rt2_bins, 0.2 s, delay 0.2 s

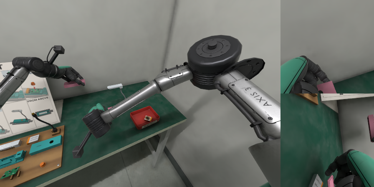R 522 23 31, 40 -42 -82, 76 65 4, 26, tips 15 18 124, 15 75 125, 6 43 74, -10 40 66, -21 39 60. L 721 120 144, 9 -58 -81, -99 -14 -1, 20, tips 15 -22 124, 15 -69 126, 6 -45 62, -10 -44 56, -22 -42 51. Base. Camera 165 -26 446, 76 -26 -60, -29 -96 5

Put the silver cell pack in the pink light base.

0 128 128 122 128 128 128 185 128 128 128 128 128 128 128 128 128 128 128 128 128 128 128 128 128 128 128 128 128 241 128 128 128 128 128 128 128 128 128 128 128 128 128 128 128 128 128 128
